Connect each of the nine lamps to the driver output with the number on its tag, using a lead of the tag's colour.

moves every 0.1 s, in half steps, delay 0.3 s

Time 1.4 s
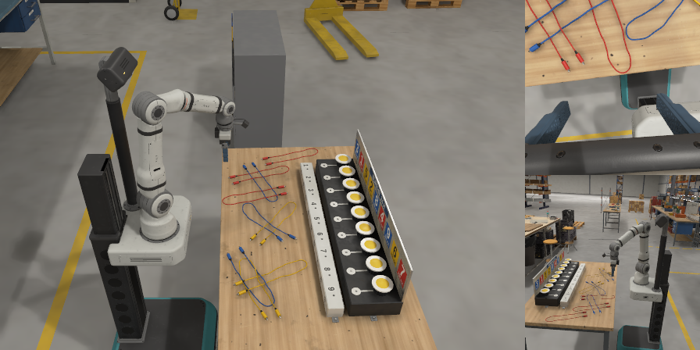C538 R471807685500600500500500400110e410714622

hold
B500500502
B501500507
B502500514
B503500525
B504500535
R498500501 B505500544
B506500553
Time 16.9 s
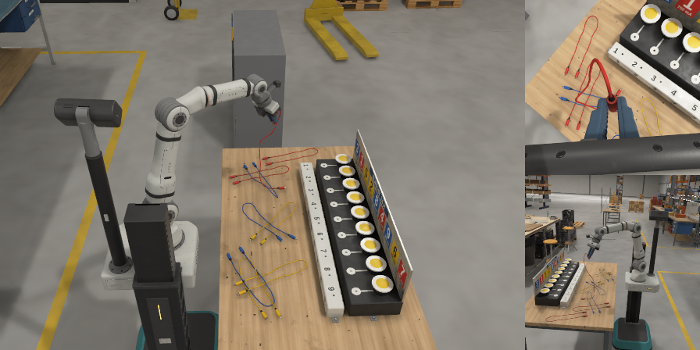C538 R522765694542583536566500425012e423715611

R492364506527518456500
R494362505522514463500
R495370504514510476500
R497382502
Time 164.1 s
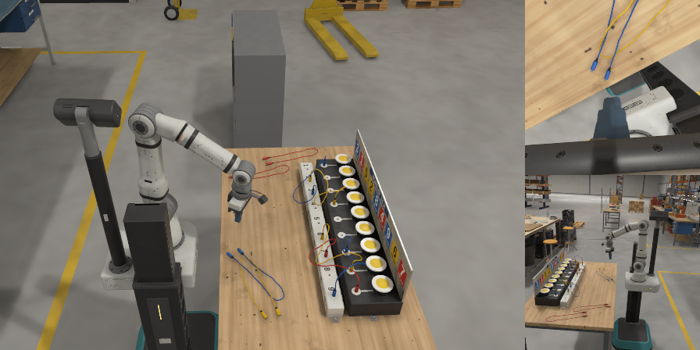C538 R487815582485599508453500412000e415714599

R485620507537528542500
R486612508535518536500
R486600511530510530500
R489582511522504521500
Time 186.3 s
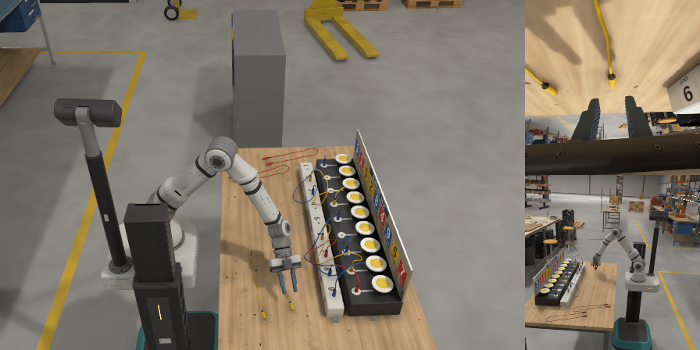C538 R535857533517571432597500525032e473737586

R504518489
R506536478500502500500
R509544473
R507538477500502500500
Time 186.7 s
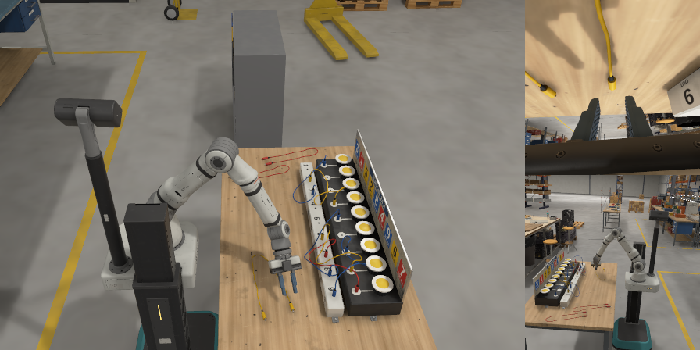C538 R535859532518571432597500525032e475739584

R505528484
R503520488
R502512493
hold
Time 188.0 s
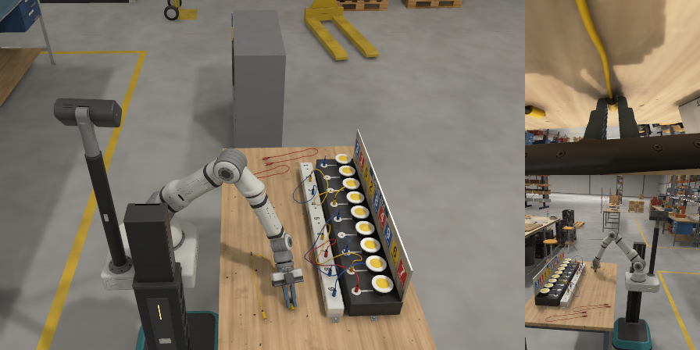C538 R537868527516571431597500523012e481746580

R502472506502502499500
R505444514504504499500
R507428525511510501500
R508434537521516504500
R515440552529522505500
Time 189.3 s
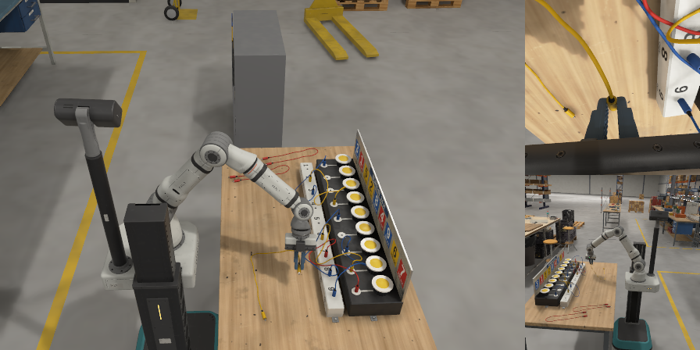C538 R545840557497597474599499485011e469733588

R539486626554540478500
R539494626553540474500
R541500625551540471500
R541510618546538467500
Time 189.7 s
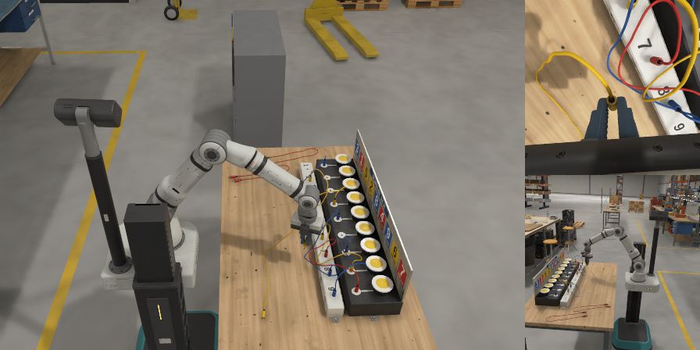C538 R553835579504600507592499462011e468732590

R538518607540536469500
R531524590532532473500
R528530572524526476500
R522534554518520481500
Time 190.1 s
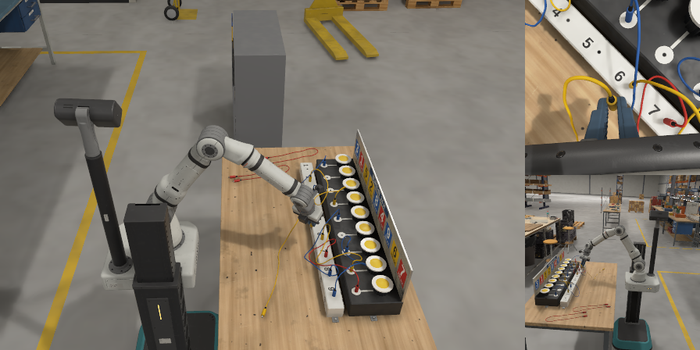C538 R561834604530588536578499438011e466730593

R519538541512514486500
R516544531507508492500
R516544523
R508530514
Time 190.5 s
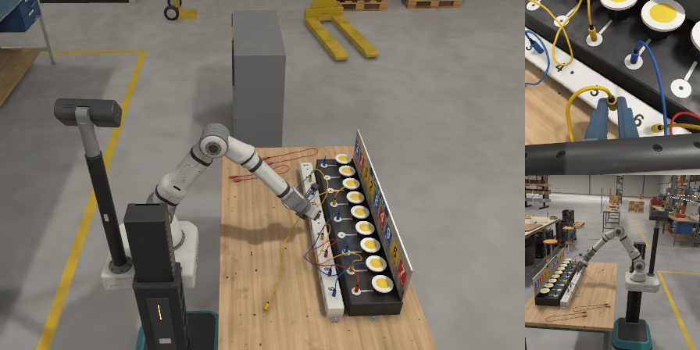C538 R568840621553573544564500423011e470733598

hold
hold
R500500500
hold
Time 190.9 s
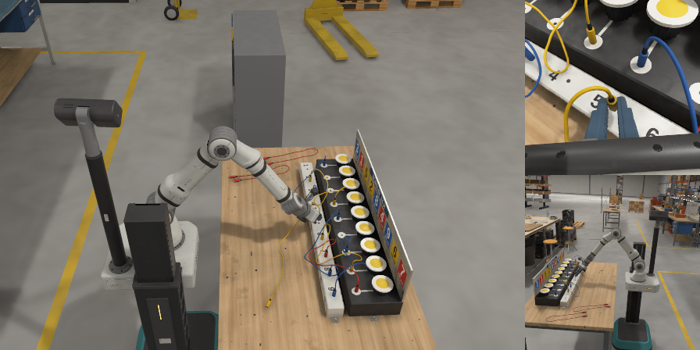C538 R570847625555571544562500422010e474736600

hold
hold
hold
R502504499502500499500
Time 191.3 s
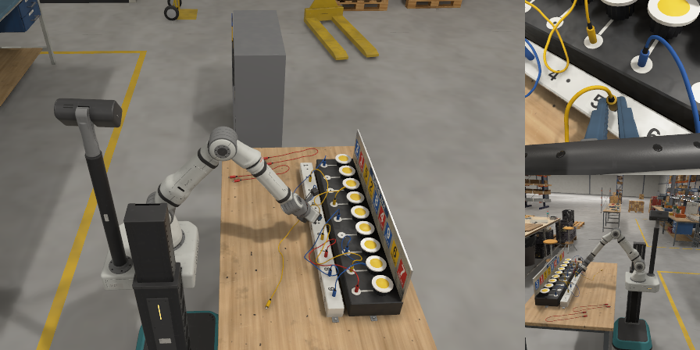C538 R570848625555571544562500422011e474736600

R503508498
R503512498503500500500
R502512499
R500514500
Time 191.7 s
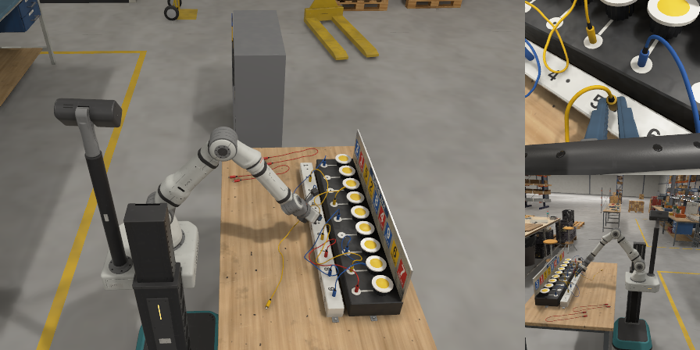C538 R570848625556570544562500422011e474737600

R500516500
R500520500
R500524500
R500530500
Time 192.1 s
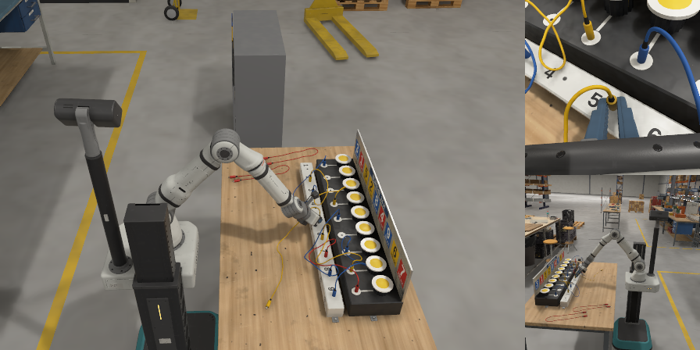C538 R571851625555570545563501422011e476738599

R500532500
R500530500
R500528500
R500516500
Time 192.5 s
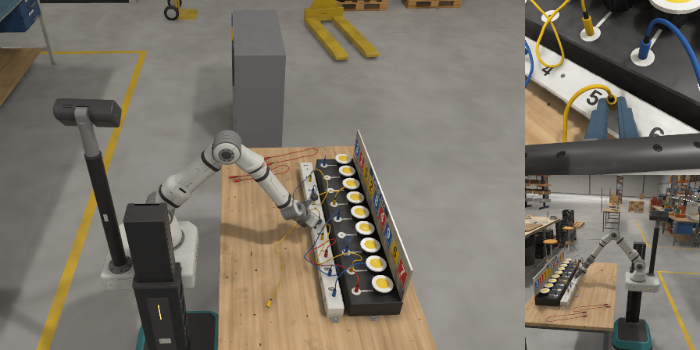C538 R571853625557568546563501422011e478740599

R500506500
R500498500
R500494500
hold
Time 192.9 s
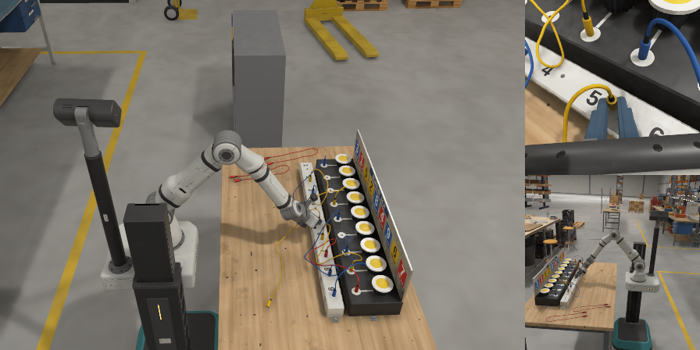C538 R571853625557569546563500422011e478740599

hold
R500498500
hold
hold
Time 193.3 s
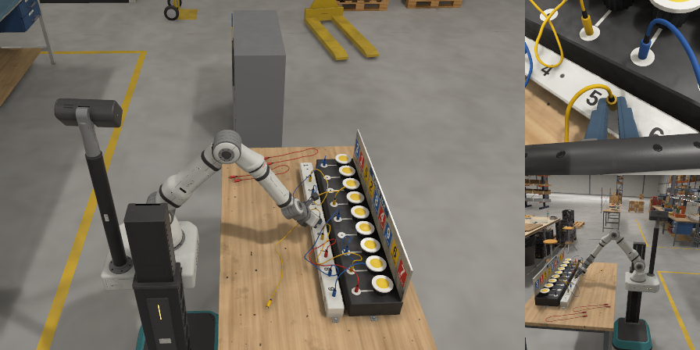C538 R571853625555570545562501422011e478739599

hold
R500500500
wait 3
R500500500500500500510
R500500500500500500507
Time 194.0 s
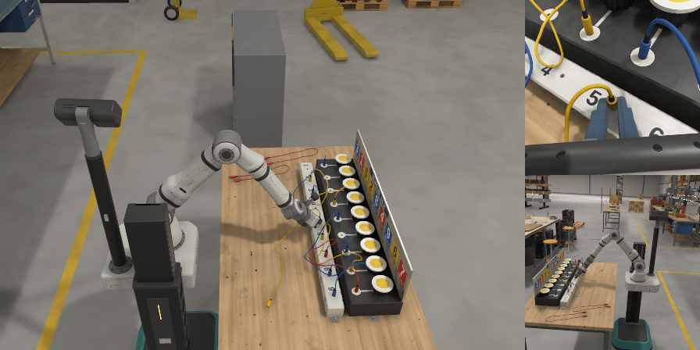C538 R571853625555570545563501422011e478739599

hold
hold
R500500500500500500511
R495494496
R488484491
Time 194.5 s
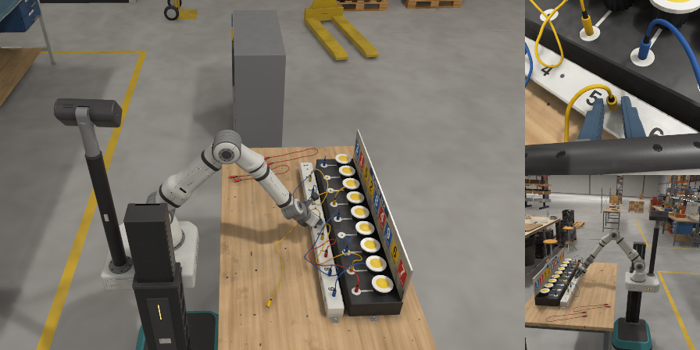C538 R571853625555570545563501422021e478739599

R481470485
R474456480
R468444472498500501500
R465432464497498502500
R461436457492496509500
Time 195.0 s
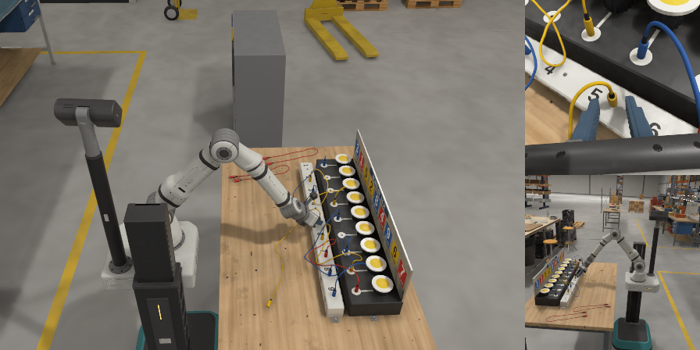C538 R568848623555570545562501422032e473735598

R462448451486494518500
R460462442481490525500
R456470430476488528500
R448480414467486533500
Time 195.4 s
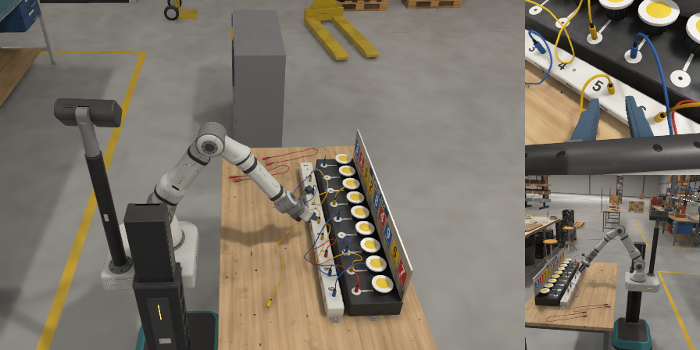C538 R562837616553573544564500423032e463729596

R442486398461484538500
R438496386455482543500
R435504381452482542500
R437514379449482542500
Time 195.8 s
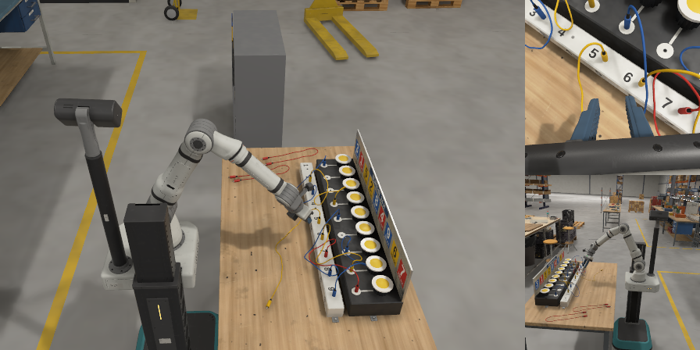C538 R552830602535587534570500428032e456725594

R438522381448480540500
R439532382448480540500
R442540386445480537500
R443550390446480534500
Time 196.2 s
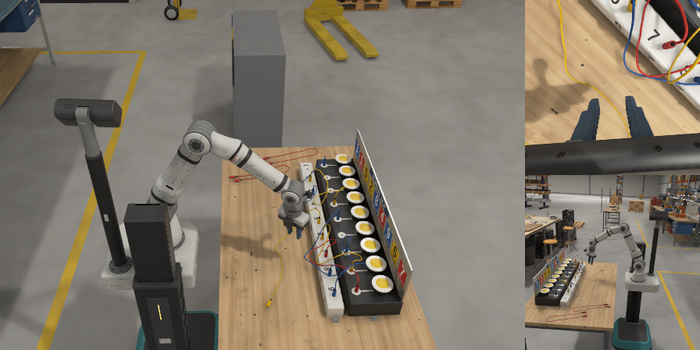C538 R538831575502600501579499439032e458726591

R446560395444480533500
R454568404448482528500
R463574423454484523500
R474570447465488517500
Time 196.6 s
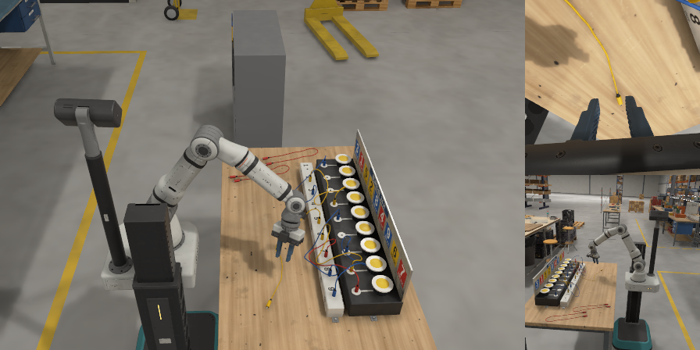C538 R527838555482593468586500449032e463729589

R484562467479492512500
R491544482489496506500
R495522494
hold
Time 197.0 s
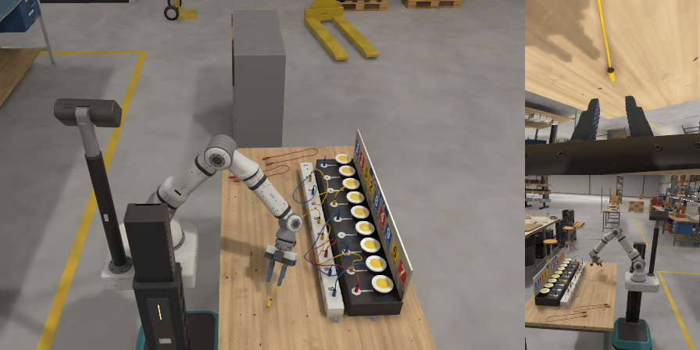C538 R519854537473573437592500460032e477740586

hold
R499504498
R494518489
R491534482
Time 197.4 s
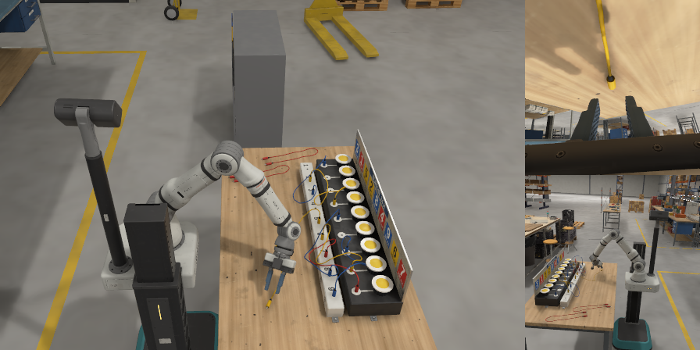C538 R518858536472571435592500461032e478742586

R490540477
R493536481500498500500
R493530485
R494522489
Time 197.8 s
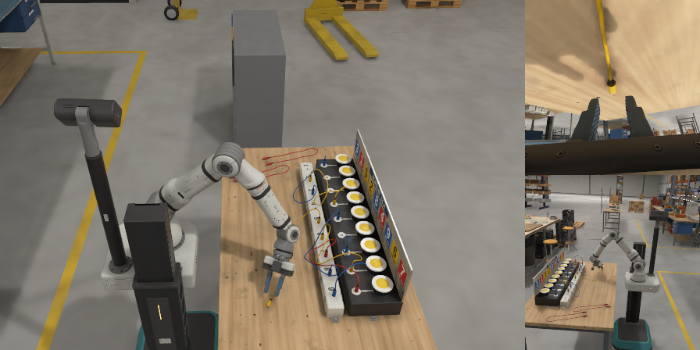C538 R517861534472571435592500460032e480743584

hold
R499502498
hold
R500500500500500500468
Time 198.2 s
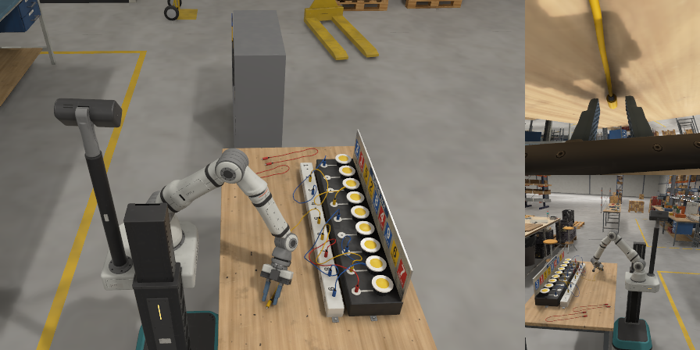C538 R516868530472571435592500461032e483747581

R500500500
hold
hold
hold
hold
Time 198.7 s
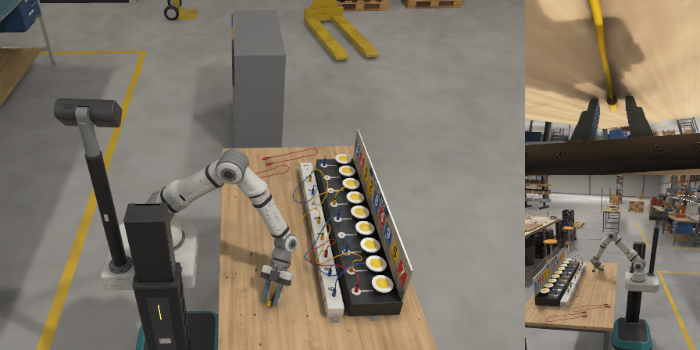C538 R515868530472571435592500461030e483747581

hold
hold
hold
hold
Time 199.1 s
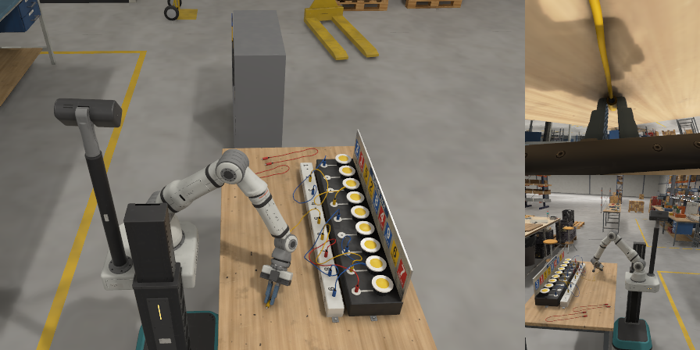C538 R515868530472571435592500461011e483747581

R505470509502502499500
R510442523502506499500
R519424548505520496500
R529426571508536497500
R541430589512546493500
R545438601514548492500
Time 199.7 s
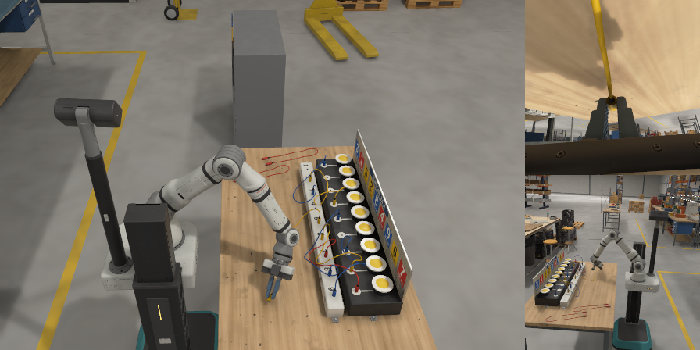C538 R517860533471571436591500458011e480744583

R547446610515548486500
R551454615516546485500
R553458618517544482500
R553462618515542481500
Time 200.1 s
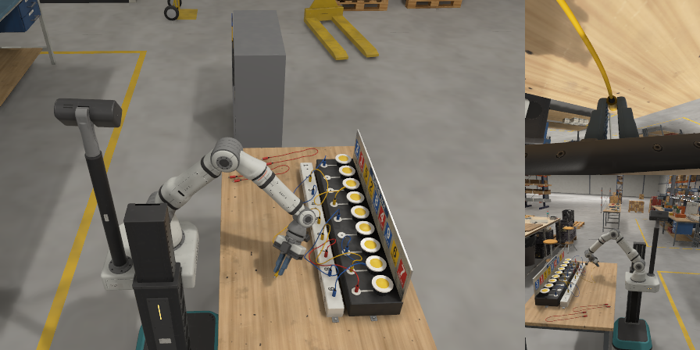C538 R525847552458578454574500433011e478741589

R555466620514540476500
R556470621515538473500
R557474623514536469500
R559478622513534467500
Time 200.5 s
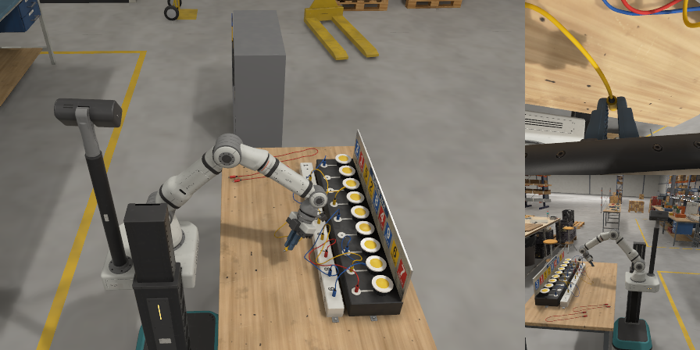C538 R537837579459589478547499412011e479740597

R559480622512532466500
R559482622511530461500
R560486623508530458500
R561490622507528457500
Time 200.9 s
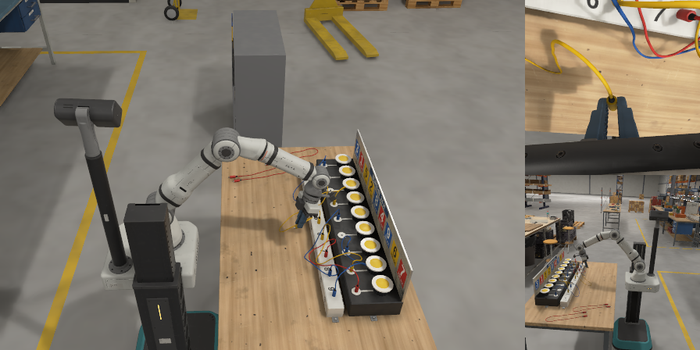C538 R547833601474596492528499404011e477739602

R563494621505524454500
R563496621503522452500
R562498619502520448500
R565504617500520447500
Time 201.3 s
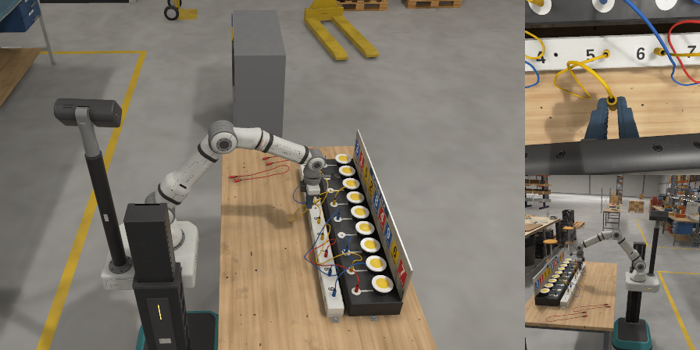C538 R560830626501600499508499400011e473736610

R562510609497518447500
R558514602496514450500
R551518589496510452500
R546522576497508457500
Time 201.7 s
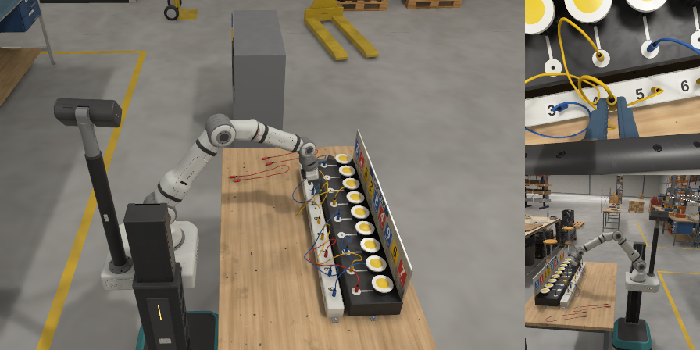C538 R572830650535593497493499400011e471736621

R541528562496504462500
R535530549497502470500
R531538534499502483500
R527542522
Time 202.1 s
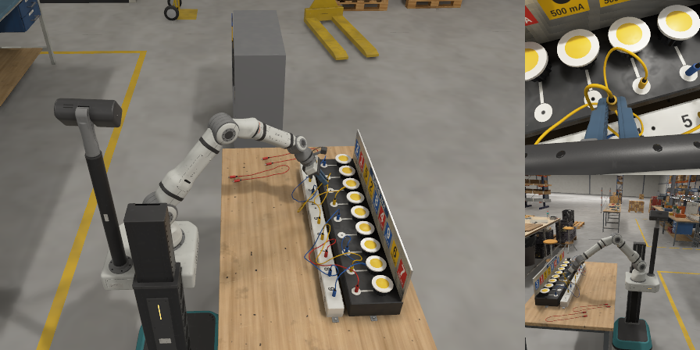C538 R582834667562578490485500401011e472742633

R516530511
hold
hold
hold
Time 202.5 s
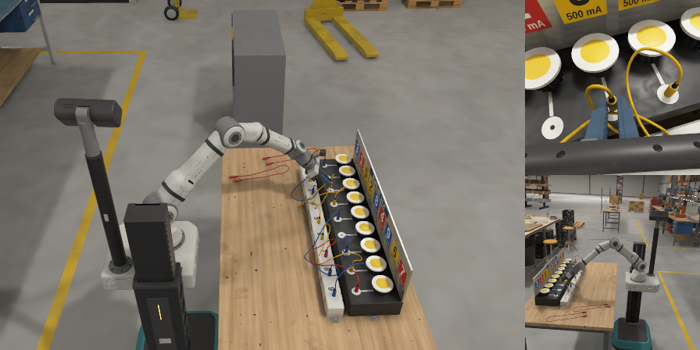C538 R588842674570571488484500401011e478751640

hold
R497506512499500498500
R496512524
R496516521
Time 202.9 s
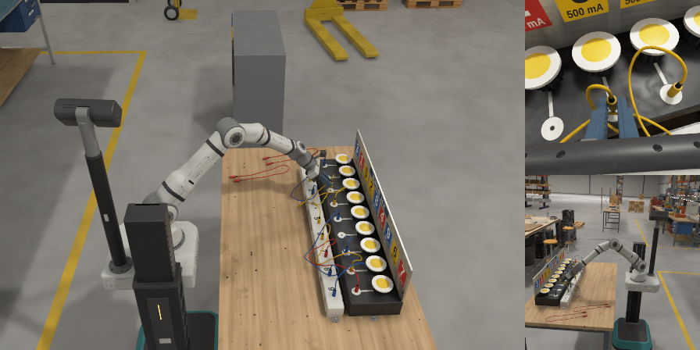C538 R588842674570571489484500401011e478751640

R499512508
R502506493
R503502488
R505502486
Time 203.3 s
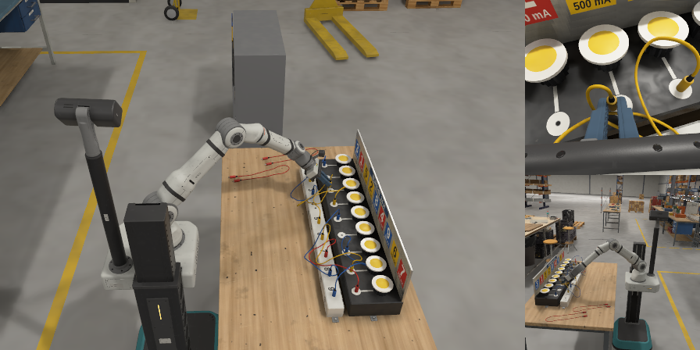C538 R587845677570570488484500401011e478753642

R503500488
R503500490
R501500494
R500506497
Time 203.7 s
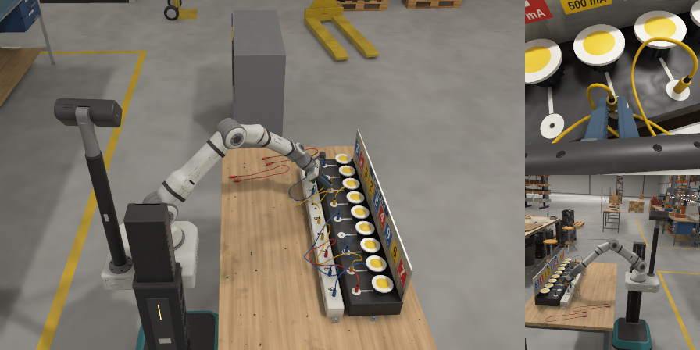C538 R588845675570570488484500401011e479753641

R500512500
R500520500
R500528500
R500532500
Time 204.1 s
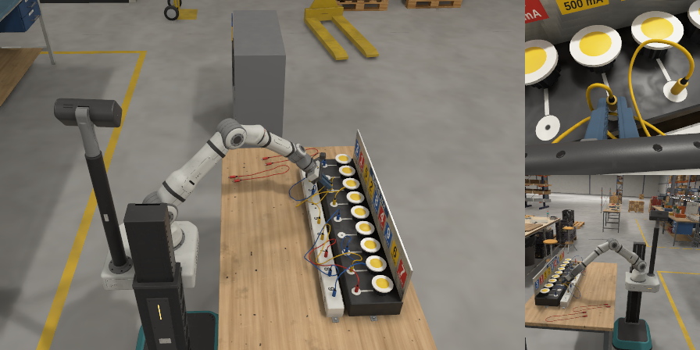C538 R588846674570570488484500401011e479753641

R500534500
R500532500
R502530499
R502518499
